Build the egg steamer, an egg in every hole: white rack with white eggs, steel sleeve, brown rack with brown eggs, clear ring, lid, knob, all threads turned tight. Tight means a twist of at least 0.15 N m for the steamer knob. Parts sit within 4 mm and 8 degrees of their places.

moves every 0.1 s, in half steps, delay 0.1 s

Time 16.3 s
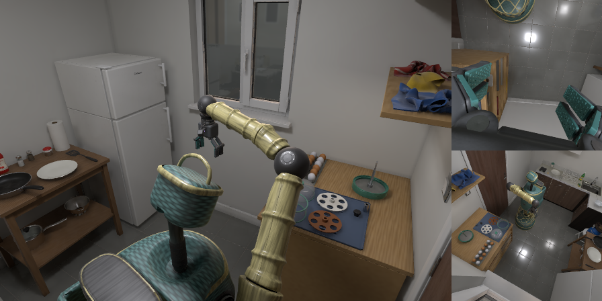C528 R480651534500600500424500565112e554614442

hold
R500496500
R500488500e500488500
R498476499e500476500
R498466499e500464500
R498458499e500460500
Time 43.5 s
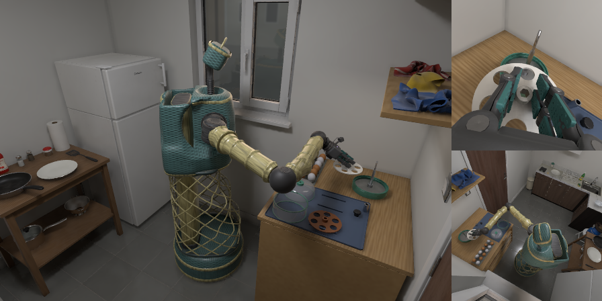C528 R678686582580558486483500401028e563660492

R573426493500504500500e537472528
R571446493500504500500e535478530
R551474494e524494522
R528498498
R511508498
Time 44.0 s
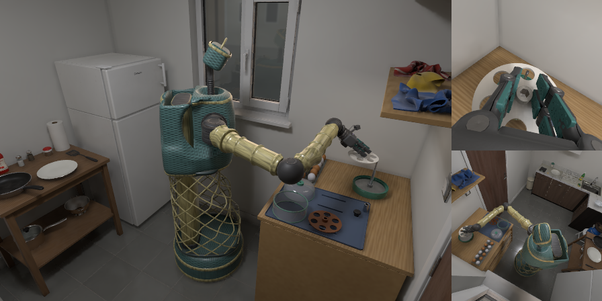C528 R693675580579559484480500402028e570656498

hold
hold
hold
R499498502
R502498501
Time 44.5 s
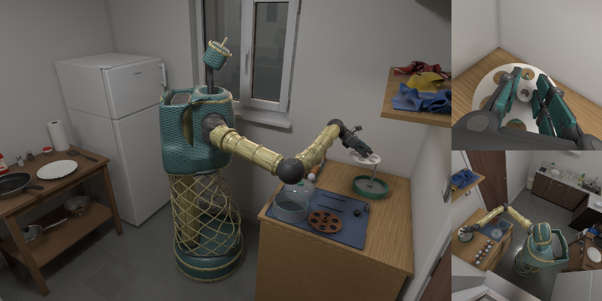C528 R694676580580558484480500402028e570656498

R511500498
R522502496
R542504493
R556506490
R560508488
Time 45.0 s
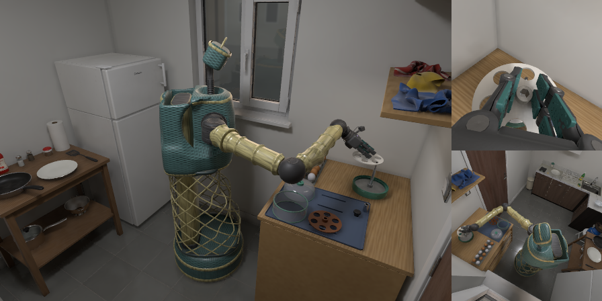C528 R701676578580558484481500402028e573656501

R554508489
R535512492
R517518497
R503524500
R500530500e498518499
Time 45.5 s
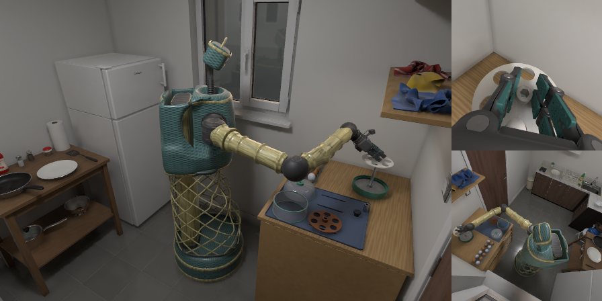C528 R711681576580558484480500402028e576657504

R499542502e499528502
R499552502e499528502
R499550502
R497546500
R499530502
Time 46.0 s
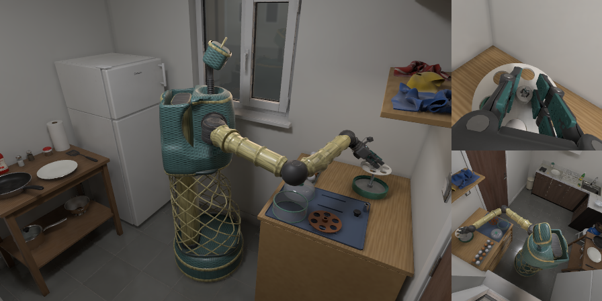C528 R711693576580558484480500402028e576663504

R499522502
R499510502
hold
hold
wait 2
R499512502
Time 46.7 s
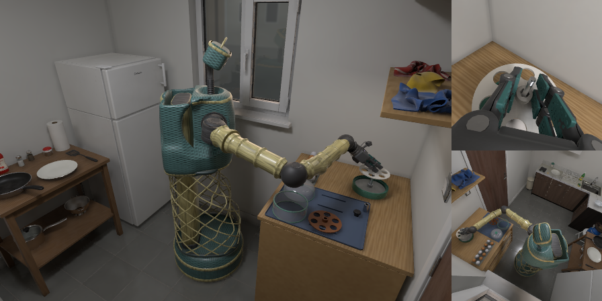C528 R711697576580558484480500402028e576665504

R499526502
R499542502500500497500
R499552502
R499556502
R499556502e498530503
